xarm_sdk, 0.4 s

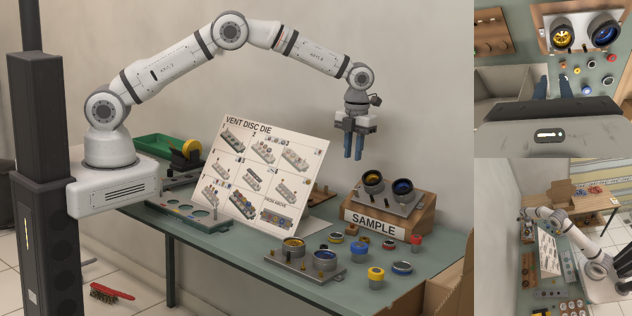R 555 -480 217, -1 1 -100, 5 -100 -1, 24. Base. Camera -839 -1476 740, 65 69 -30, 73 -68 2
arm.set_servo_cartesian([554.8, -480.0, 217.2, -179.7, 0.4, 3.1])
arm.set_gripper_position(182)
base.move(0.0, 0.0, 0.0)

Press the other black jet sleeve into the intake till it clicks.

arm.set_servo_cartesian([604.9, -392.0, 185.9, -179.6, 0.5, 3.6])
base.move(0.1, 0.0, 0.0)
